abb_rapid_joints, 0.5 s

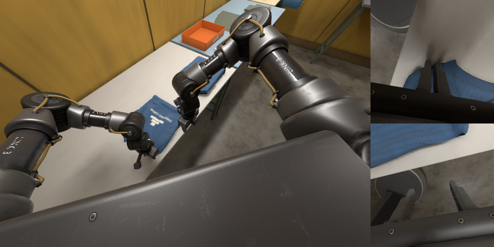R joints 94 10 -122 114 -63 -10 -28, 423 -121 902, 4 -5 -100, 63 -78 7, 64. L joints 75 13 -117 115 -68 -26 151, 346 116 814, 0 0 -100, 63 78 0, 6. Torso joints 813. Base. Head -15 60. Camera 114 -17 1492, 48 -13 -87, -26 -97 0
T_ROB_R: MoveAbsJ [93.8,10.3,-121.8,113.9,-63.3,-10.5,-28.2], vmax, fine, tool0;
T_ROB_R: g_MoveTo 64.3;
T_ROB_L: MoveAbsJ [74.5,13.1,-117.2,114.6,-67.8,-26.3,151.2], vmax, fine, tool0;
T_ROB_L: g_MoveTo 6.2;
Set_torso [813.1];
Set_base [0.0,0.0,0.0];
Set_head [-15.0,60.1];

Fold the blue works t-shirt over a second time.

T_ROB_L: MoveAbsJ [78.1,14.1,-115.8,117.0,-69.2,-23.3,148.1], vmax, fine, tool0;
T_ROB_L: g_MoveTo 0.5;
Set_base [-0.1,0.0,0.0];
